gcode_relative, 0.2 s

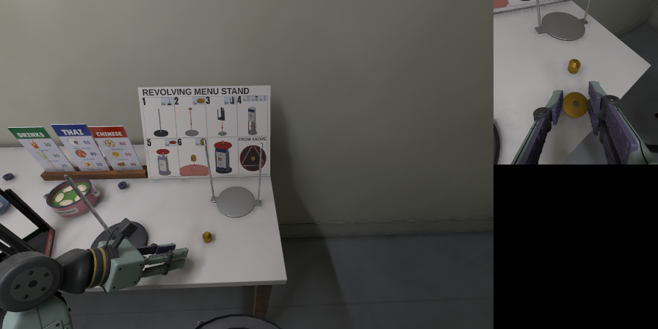R 494 140 58, 42 -62 -66, -70 -69 21, 34. Base. Camera 239 -8 552, 74 -7 -67, -9 -100 0

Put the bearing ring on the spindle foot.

G91 G1 X0.1 Y0.0 Z41.0 A0.0 B0.0 C0.0 S24.3
